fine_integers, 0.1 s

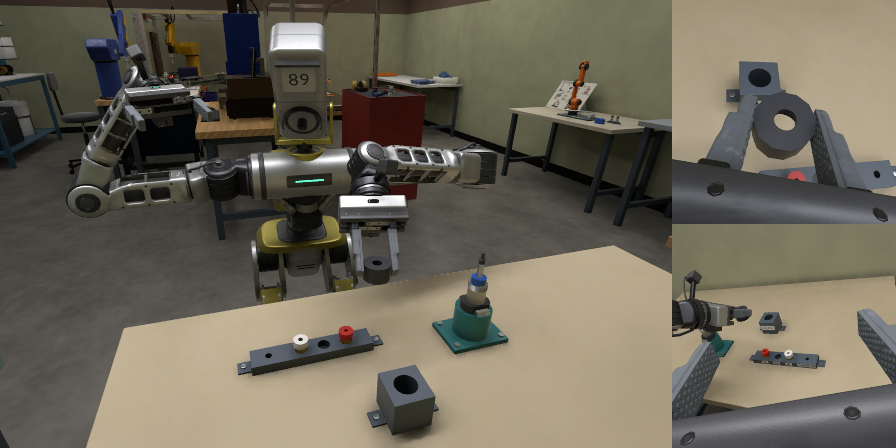R 283 -269 366, 88 41 -22, 42 -91 -3, 110. L 563 33 175, 81 -15 -56, -18 -98 0, 42. Base. Camera 1049 -140 484, -89 20 -42, 22 98 0
28335,-26930,36557,-22026,-4554,-17503,11000,56317,3349,17529,26917,-2447,14205,4237,0,0,0

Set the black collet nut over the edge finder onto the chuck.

28314,-26938,36565,-22032,-4550,-17510,11000,56212,8315,19530,27608,-760,14559,3187,-22,-1,1
